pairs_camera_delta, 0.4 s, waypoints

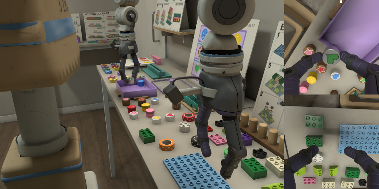R 120 105 426, 5 94 33, -26 -31 91, 43, tips 0 -30 146, 0 29 146. L -46 -64 1018, 5 94 33, 58 -29 76, 25, tips 0 21 146, 0 -21 146. Base. Camera 363, -5 -94 -33

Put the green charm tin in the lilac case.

R: position x=+0 y=-1 z=+0 rotation rx=+0.0 ry=+0.0 rz=-0.1 grip=+1 thumb thumb_x=+0 thumb_y=+1 thumb_z=-1 index index_x=+0 index_y=+0 index_z=+0 | L: position x=-17 y=-29 z=+115 rotation rx=+0.0 ry=-3.5 rz=-1.6 grip=-15 thumb thumb_x=+0 thumb_y=-10 thumb_z=-4 index index_x=+0 index_y=+16 index_z=-5 | base forward=+0 left=+0 turn_left=+0.0
